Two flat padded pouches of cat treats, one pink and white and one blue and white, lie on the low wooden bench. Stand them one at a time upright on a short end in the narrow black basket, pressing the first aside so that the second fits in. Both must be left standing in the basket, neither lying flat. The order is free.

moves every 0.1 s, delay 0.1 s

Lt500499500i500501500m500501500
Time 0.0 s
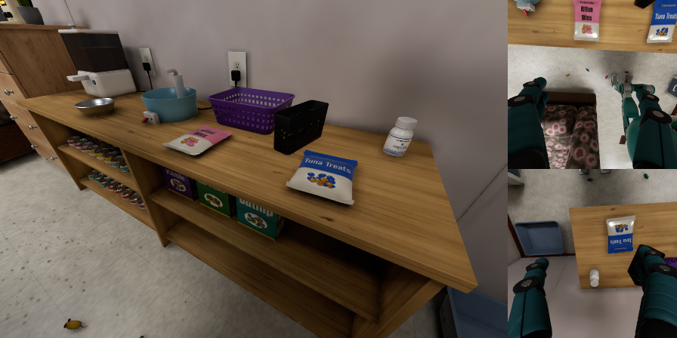C534 R570489314500600500414501551126t500425646i512574647m488574647e599415247 L447466343500600500586500449126t500575645i512426647m488426647e393442306

L500508501501496499500t500491500i500509500m500509500
L500520503503490496500t500488500i500512500m500512500
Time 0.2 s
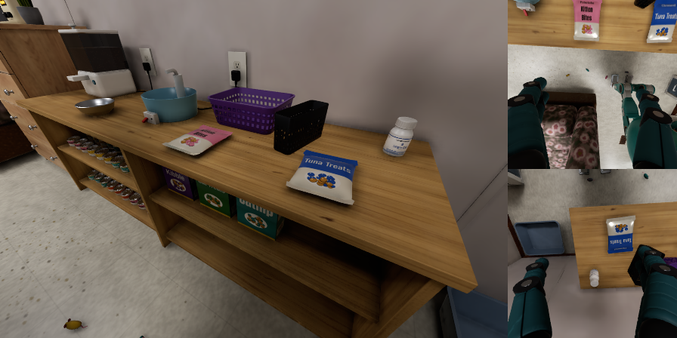C534 R570489314500600500414501551126t500425646i512574647m488574647e599415247 L447467344501600501587500451126t500573646i512429647m488429647e392443306

L500534507505483494500t500489500i500511500m500511500
L500543511506478492500t500492500i500511500m500511500
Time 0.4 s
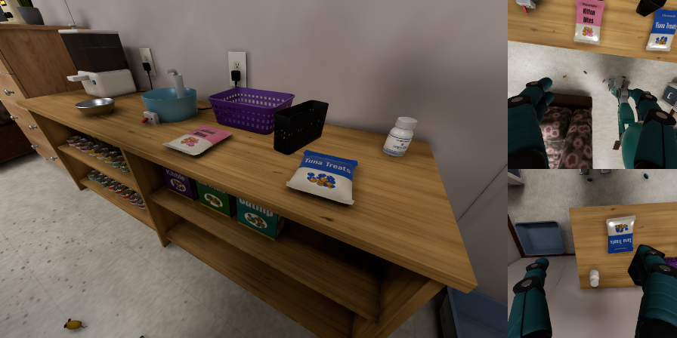C534 R570489314500600500414501551126t500425646i512574647m488574647e599415247 L448474345505600505593497462110t500564646i512437647m488437647e389450305

L500548514506476490500t500493500i500511500m500511500
L500550516506476488500t500494500i500511500m500511500
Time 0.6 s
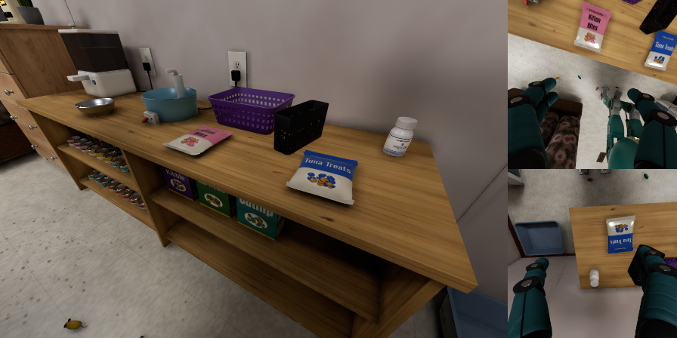C533 R565486318500600500413501550126t500425646i512574647m488574647e595412251 L443479350509599510597493476102t500561646i512442647m488442647e383451306

L501550517505476488500t500494500i500511500m500511500
L501549517504476488500t500494500i500511500m500511500
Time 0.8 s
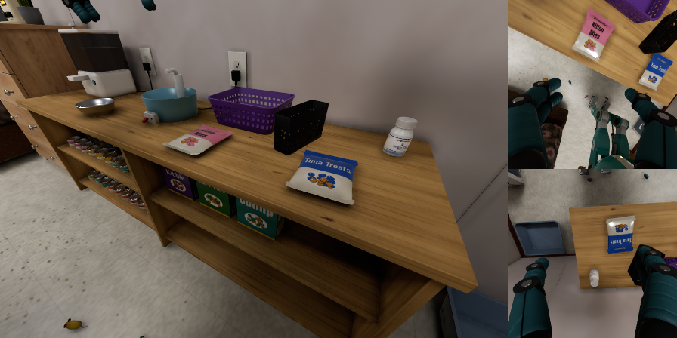C534 R570489314500600500414501551126t500425646i512574647m488574647e599415247 L448493352516597516599485493091t500557646i512448647m488448647e385464302

L501549517504476487500t500493500i500511500m500511500
L501549516503476486500t500492500i500511500m500511500
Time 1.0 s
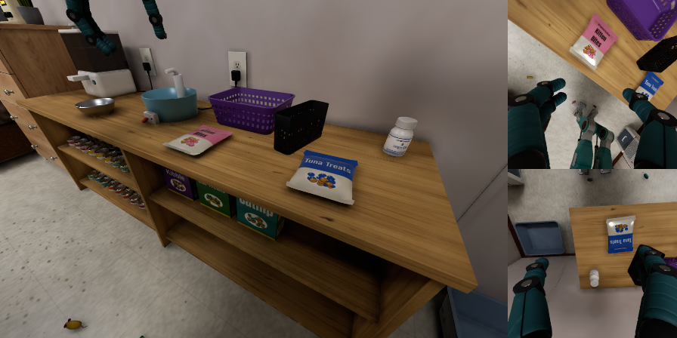C533 R565486318500600500413501550126t500425646i512574647m488574647e595412251 L443501358522595522596475512082t500554646i512455647m488455647e378469300

L500550514502477485500t500491500i500512500m500512500
L500551511502478484500t500491500i500512500m500512500
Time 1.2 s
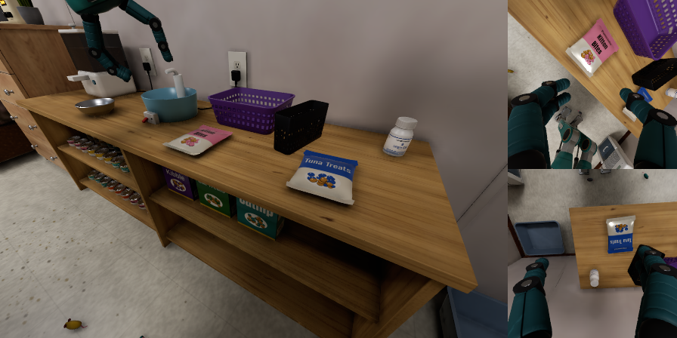C534 R570489314500600500414501551126t500425646i512574647m488574647e599415247 L449514359528592528589465528071t500549646i512461647m488461647e381481295

L501551508501481485500t500491500i500511500m500511500
L501551505501484488500t500491500i500506500m500506500
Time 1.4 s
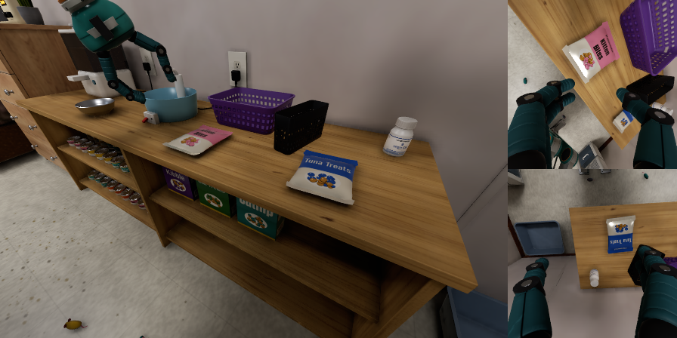C533 R565486318500600500413501550126t500425646i512574647m488574647e595412251 L444523364533588534578454542058t500543646i512468647m488468647e376487291

L501551502500487490500t500489500i500504500m500504500
L501550501500489491500t500488500
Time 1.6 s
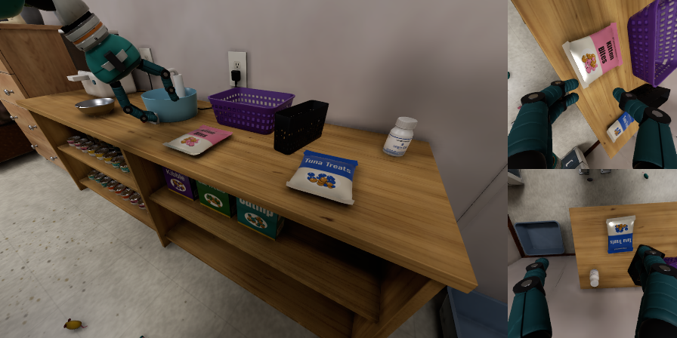C533 R565486318500600500413501550126t500425646i512574647m488574647e595412251 L444537365538584538567447552047t500536646i512472647m488472647e378499284

L501542501500491493500t500496499i500505499m500505499
L500532500500494495500t500488496i500511497m500511497
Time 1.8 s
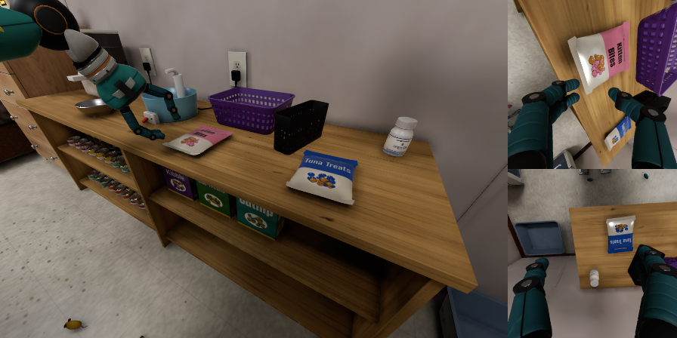C534 R570489314500600500414501551126t500425646i512574647m488574647e599415247 L450548363540583540562444555041t500531646i512473647m488473647e384506280

L500519500500496497500t500495499i500503499m500503499
L500508500t500498501i500497501m500497501
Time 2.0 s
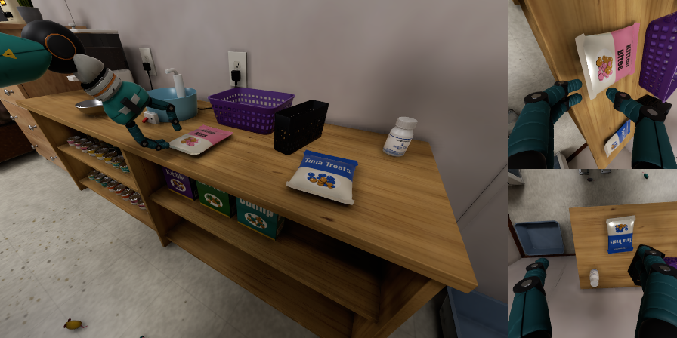C533 R565486318500600500413501550126t500425646i512574647m488574647e595412251 L444551366540581542557442558030t500527644i512479645m488479645e381507278

Lt500502502
Lt500502501i500496501m500496501
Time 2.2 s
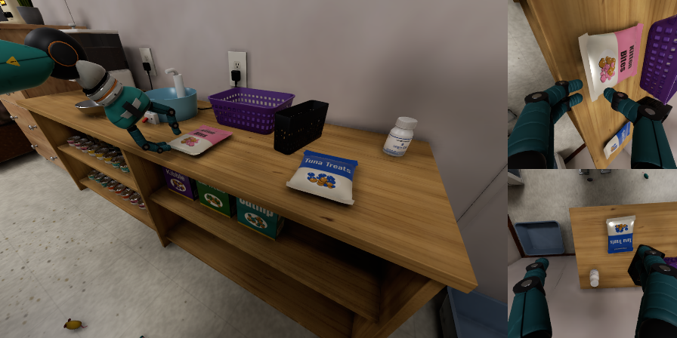C534 R570489314500600500414501551126t500425646i512574647m488574647e599415247 L450554364541581542557441558034t500527646i512476647m488476647e386512276

hold
L500505503
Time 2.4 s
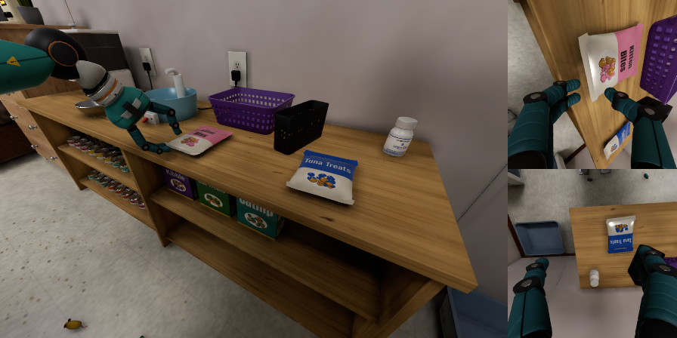C534 R570489314500600500414501551126t500425646i512574647m488574647e599415247 L450554364541581542557442558035t500527646i512475647m488475647e386512276

L501513506
L502518509500499499500
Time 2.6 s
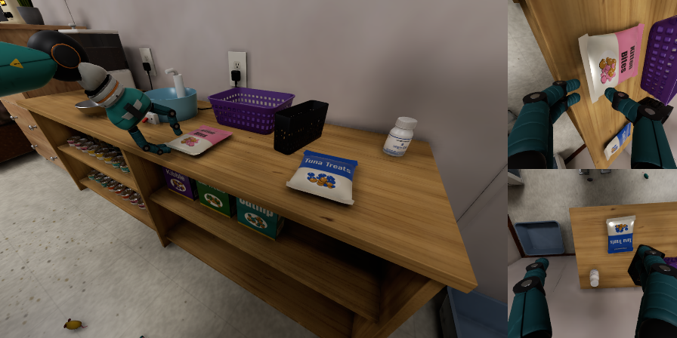C534 R570489314500600500414501551126t500425646i512574647m488574647e599415247 L450556365541581542557442558036t500527646i512474647m488474647e386512276

L502520512501498499500
L504515514
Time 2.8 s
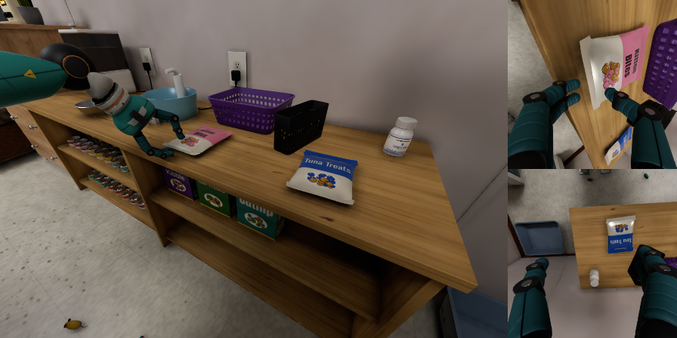C534 R570489314500600500414501551126t500425646i512574647m488574647e599415247 L450560367541581542556441558036t500527646i512474647m488474647e388514277

L507507515
L507503514
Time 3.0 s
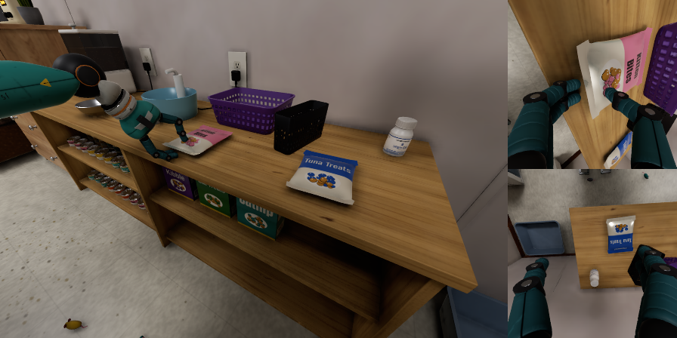C534 R570488314500600500414501551126t500425646i512574647m488574647e599415247 L452563371541580543555440558034t500527646i512476646m488476646e391516281

L506503513m500498501
L505503509i500497501m500497501
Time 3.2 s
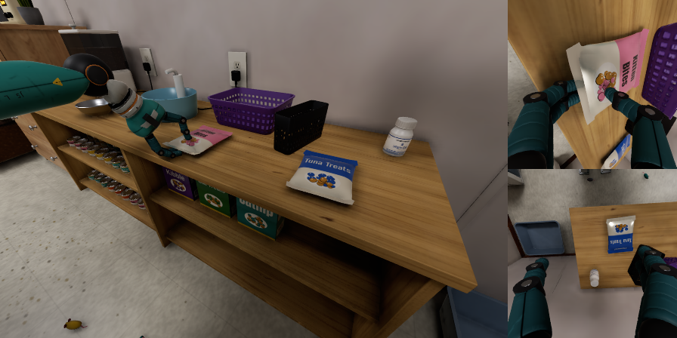C534 R570489314500600500414501551126t500425646i512574647m488574647e599415247 L453563373541580543555440559034t500527646i512476646m488476646e392516282

hold
Li500496501m500496501
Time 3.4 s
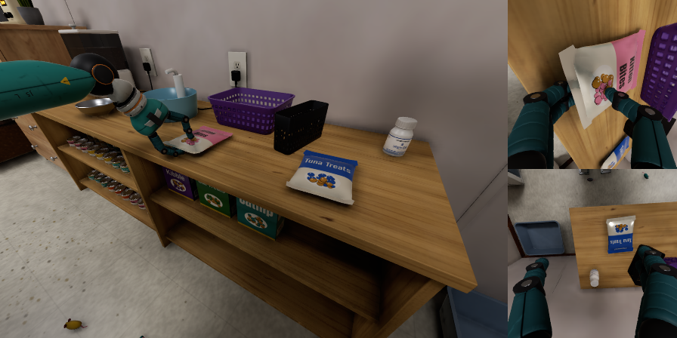C534 R570489314500600500414501551126t500425646i512574647m488574647e599415247 L454563375541580543555441559034t500527646i512476646m488476646e393516284

hold
Lt500499500i500498501m500498501
Lt500495500i500503501m500503501
Li500504501m500504501
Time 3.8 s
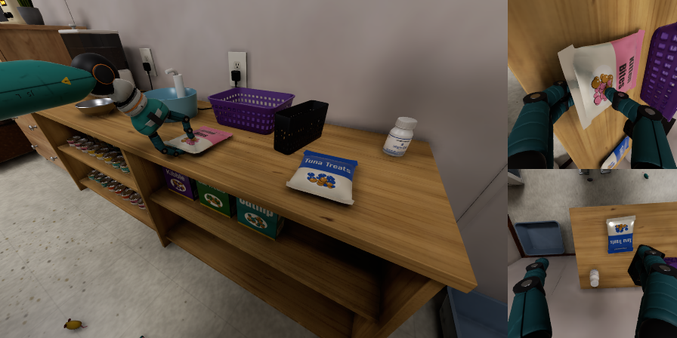C534 R570489314500600500414501551126t500425646i512574647m488574647e599415247 L454563375541580543555441558034t500527646i512476646m488476646e393516284

Lt500495500i500505500m500504500
Lt500495500i500505500m500505500
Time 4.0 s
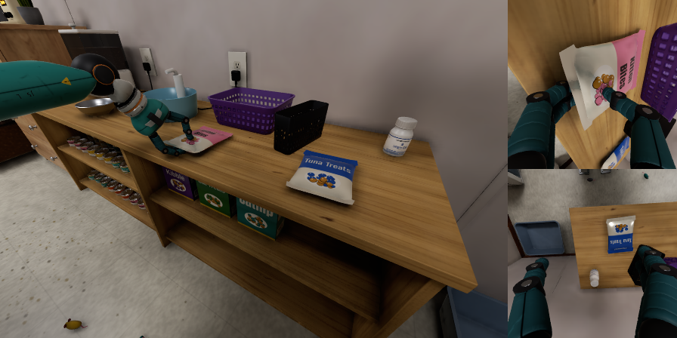C534 R570489314500600500414501551126t500425646i512574647m488574647e599415247 L454563375541580543555441559025t500522646i512480647m488480647e394516284

Lt500495500i500505500m500505500
Lt500495500i500505500m500505500
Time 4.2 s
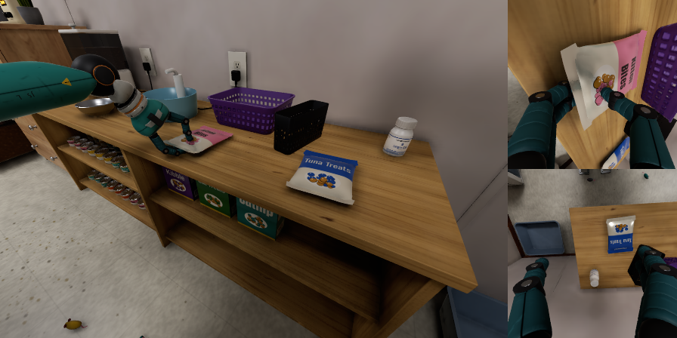C534 R570489314500600500414501551126t500425646i512574647m488574647e599415247 L454563375541580543555441559022t500520646i512482647m488482647e394516284

Lt500495500i500505500m500505500
Lt500495500i500505500m500505500
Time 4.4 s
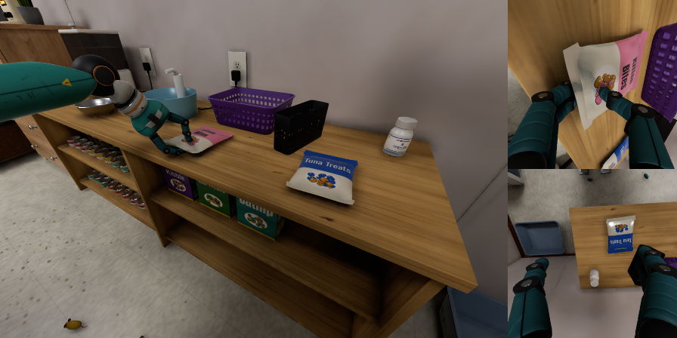C534 R570489314500600500414501551126t500425646i512574647m488574647e599415247 L454563375541580543555441559016t500517646i512485647m488485647e394516284

Lt500495500i500505500m500505500
Lt500495500i500505500m500505500
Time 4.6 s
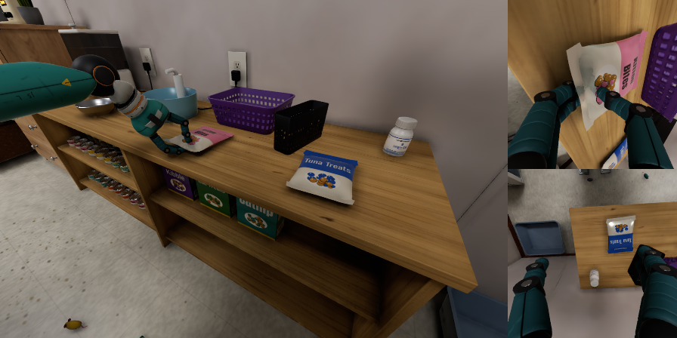C534 R570489314500600500414501551126t500425646i512574647m488574647e599415247 L454563375541580543555441559010t500514646i512487647m488488647e394516284

Lt500495500i500505500m500505500
Lt500495500i500505500m500505500
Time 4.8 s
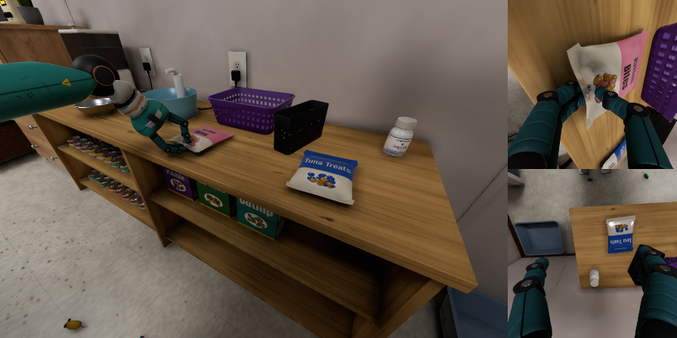C534 R570489314500600500414501551126t500425646i512574647m488574647e599415247 L454563375541580543555441559004t500511646i512490647m488490647e394516284

Lt500495500i500506500m500505500
Lt500495500i500506500m500505500
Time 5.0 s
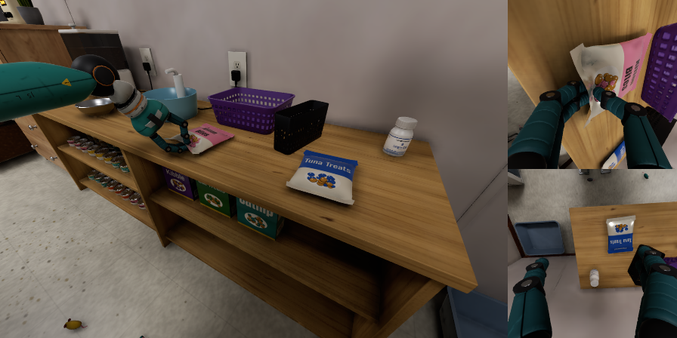C534 R570489314500600500414501551126t500425646i512574647m488574647e599415247 L454563375541580543555441559000t500509646i512493647m488493647e394516284

Lt500494500i500506500m500506500
Lt500497499i500504499m500504499
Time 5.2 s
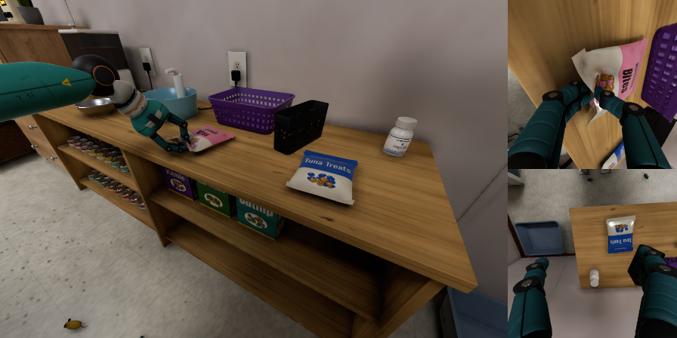C534 R570489314500600500414501551126t500425646i512574647m488574647e599415247 L454563375541580543555441559000t500508647i512494648m488494648e394516284

Lt500493497i500507497m500506497
Lt500488494i500510495m500510495
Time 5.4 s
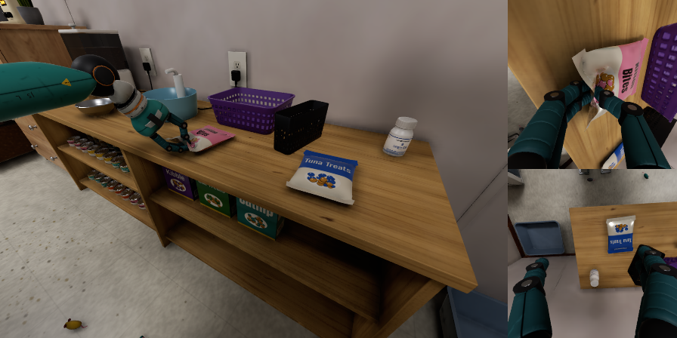C534 R570489314500600500414501551126t500425646i512574647m488574647e599415247 L454563375541580543555441559000t500508647i512494648m488494648e394516284

Lt500485494i500512495m500512495
Lt500486494
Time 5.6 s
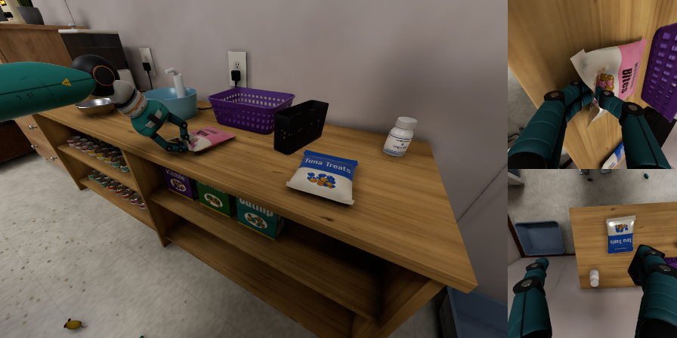C534 R570489314500600500414501551126t500425646i512574647m488574647e599415247 L454563375541580543555441559000t500507647i512495648m488494648e394516284

L500496500500500501500
L499489500499499501500
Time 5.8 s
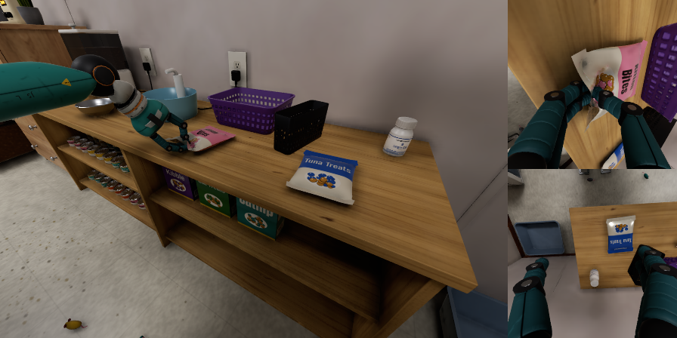C534 R570489314500600500414501551126t500425646i512574647m488574647e599415247 L454563375541580543555441559000t500507647i512495648m488495648e394516284

L499476501
L500462501
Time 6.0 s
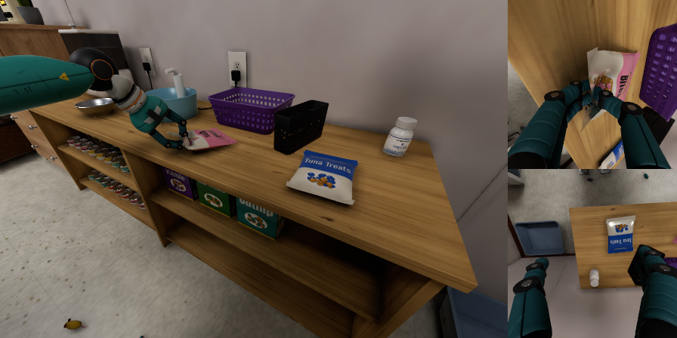C533 R565486318500600500413501550126t500425646i512574647m488574647e595412251 L448557377539581543554442560000t500506646i512494649m488495648e388512286

L501452501
L501447501499499500500e493481513
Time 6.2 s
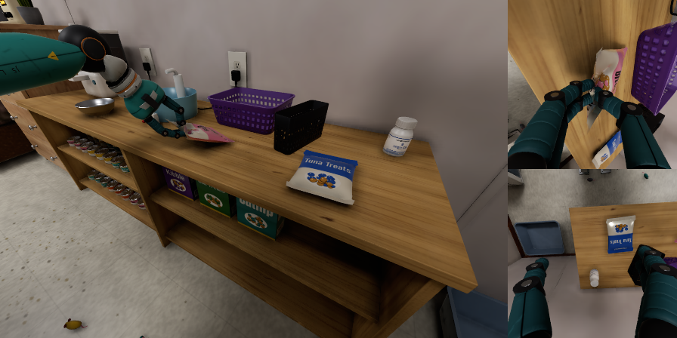C533 R565486318500600500413501550126t500425646i512574647m488574647e595412251 L448547377539581543554441560000t500506646i512494649m488496648e387509288

L503444501497495499500
L506444502494490498500
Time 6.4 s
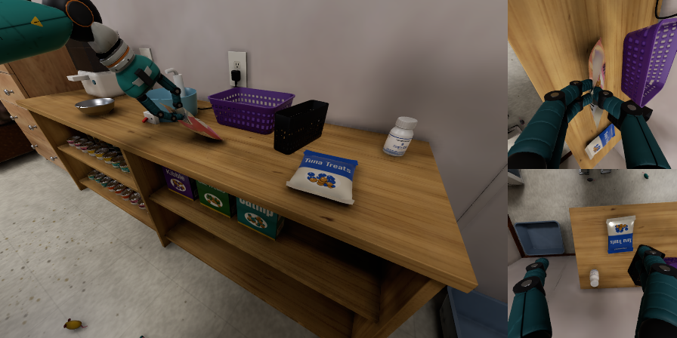C534 R568486315500600499414501551126t500425646i512574647m488574647e597412248 L452535376539582543554442561000t500506646i512494649m488496648e387505290

L509444503492485498500
L512445503489480497500
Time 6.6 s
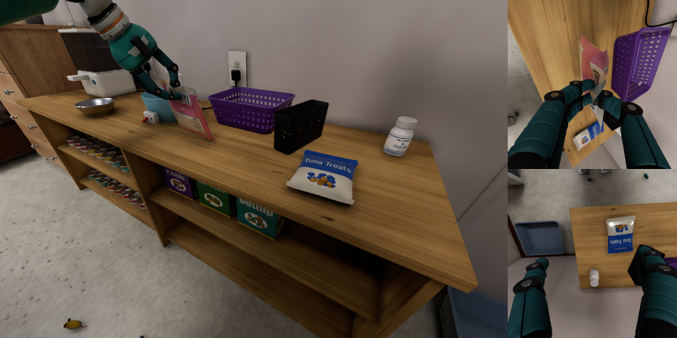C535 R569488318500600500414501551126t500425646i512574647m488574647e598414251 L454525379537583542547444568000t500506646i512494649m488496648e388502298

L515446503487477496500
L518448504487476496500
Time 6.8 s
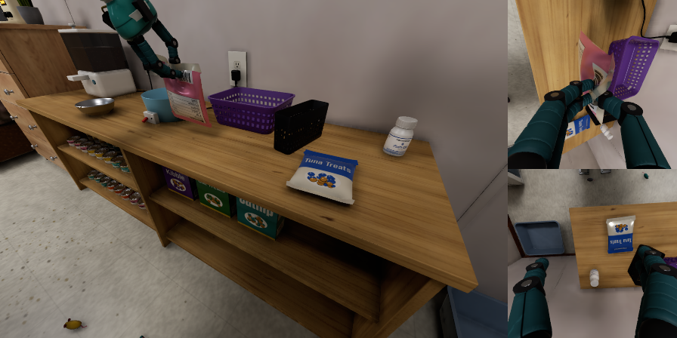C534 R568485315500600500414501551126t500425646i512574647m488574647e597412248 L456511376532586540534450580000t500506646i512494649m488496648e389493302

L526458505488477496500i500513494
L537472505490479497500
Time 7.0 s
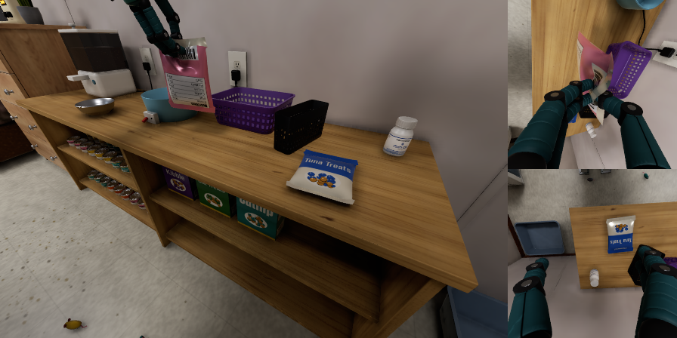C535 R569488318501600500414501551126t500425646i512574647m488574647e598414251 L463501380527589536513459590000t500506646i512493649m488496648e396484318

L545484506492480498500e535473534
L550492508493482498500
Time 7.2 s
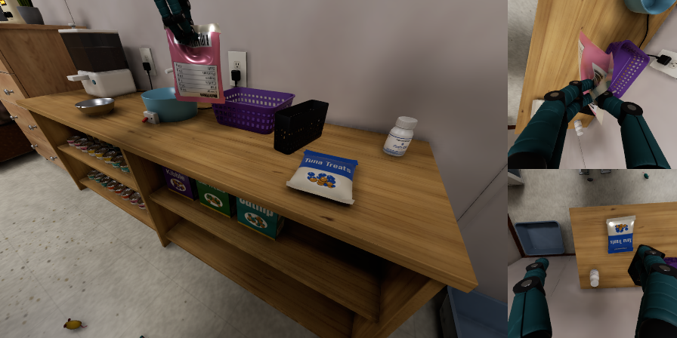C534 R568485315501600499414501551126t500425646i512574647m488574647e597412248 L470495378524591534502464593000t500506646i512493649m488496648e399479318

L553496508494483498500
L557498507495484498500e555497527
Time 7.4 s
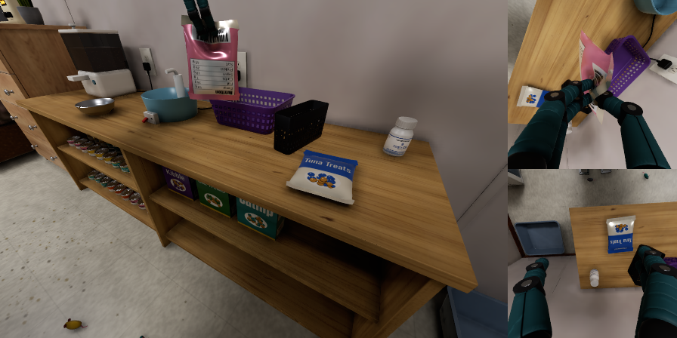C534 R568486315501600499414501551126t500425646i512574647m488574647e597412248 L484494380519593532486471595000t500506646i512493649m488496648e415475329

L558497508496485498500e554489523
L557497508496485499500e554488518
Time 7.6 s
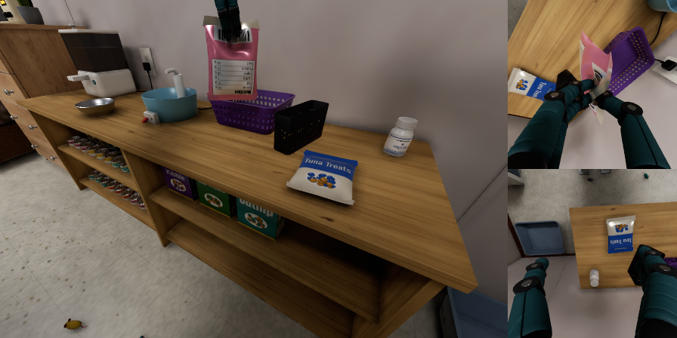C533 R565486318501600500413501550126t500425646i512574647m488574647e595412251 L493493383516594530473474593000t500506646i512493649m488496648e424473335

L556498507496485499500e558490514
L557497507496485499500e558485509
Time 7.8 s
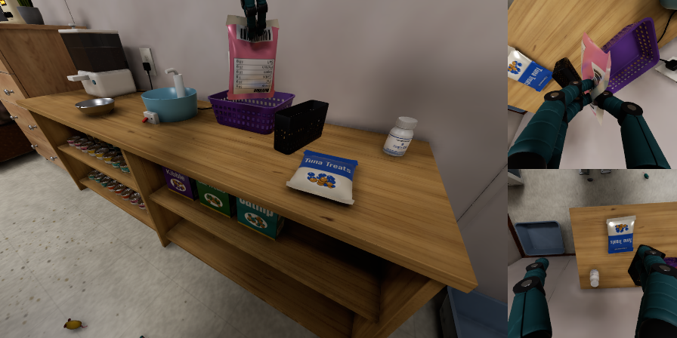C534 R570488314501600499414501551126t500425646i512574647m488574647e599415247 L508496382514595529466477591000t500506646i512493649m488496648e436475335

L556497507496483499500e559483504
L555496508497481499500
